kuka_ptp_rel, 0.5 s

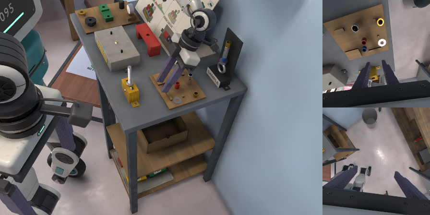R joints -15 137 27 112 -46 79 -144, 376 -285 334, 0 0 -100, 0 -100 0, 128. L joints 98 37 -125 73 -50 76 54, 459 233 75, -35 -25 -90, 55 -84 2, 40. Torso joints 371. Base. Camera 599 -476 831, -12 62 -77, 96 26 6

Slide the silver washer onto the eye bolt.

R: PTP_REL {A1 -0.07, A2 -0.01, A3 -0.02, A4 0.01, A5 -0.05, A6 -0.07, A7 0.00}
L: PTP_REL {A1 2.55, A2 -1.60, A3 -0.28, A4 10.76, A5 -22.18, A6 -11.81, A7 15.16}
